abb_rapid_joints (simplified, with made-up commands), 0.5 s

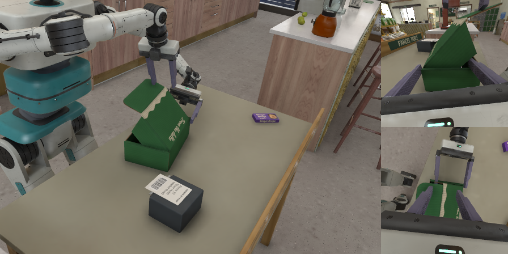R joints 107 -5 -92 78 -72 74 -17, 408 175 1048, 3 29 -96, 98 16 8, 66. L joints 38 67 -67 84 -12 60 -110, 447 211 908, 20 -97 -16, -97 -22 11, 128. Torso joints 372. Base. Camera 919 -759 1543, -32 78 -54, 89 44 10
T_ROB_R: MoveAbsJ [107.2,-5.1,-91.8,77.8,-72.0,73.8,-17.3], v10, fine, tool0;
T_ROB_R: g_MoveTo 65.8;
T_ROB_L: MoveAbsJ [37.8,67.4,-67.2,84.4,-12.0,60.3,-109.8], v10, fine, tool0;
T_ROB_L: g_MoveTo 128.0;
Set_torso [372.3];
Set_base [0.0,0.0,0.0];

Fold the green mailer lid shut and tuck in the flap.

T_ROB_R: MoveAbsJ [101.7,-5.9,-96.2,77.1,-76.0,69.1,-18.4], v150, fine, tool0;
T_ROB_R: g_MoveTo 66.1;
T_ROB_L: MoveAbsJ [39.1,66.7,-67.5,82.6,-13.1,62.6,-108.5], v20, fine, tool0;
Set_base [0.1,0.0,0.0];
